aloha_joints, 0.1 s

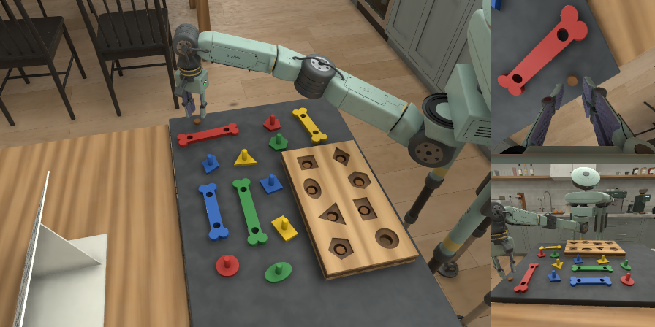R joints 21 104 -86 32 -86 104 -69, 913 -58 47, 0 0 -100, 99 -17 0, 32. Torso joints 455. Base. Camera 555 789 822, 15 -64 -75, -98 -22 -1
[0.367, 1.816, -1.500, 0.552, -1.503, 1.816, -1.198, 0.27, 0.455, 0.000, 0.000, 0.000]

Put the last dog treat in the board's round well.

[0.400, 1.787, -1.500, 0.619, -1.502, 1.787, -1.165, 0.27, 0.455, 0.000, 0.000, 0.000]
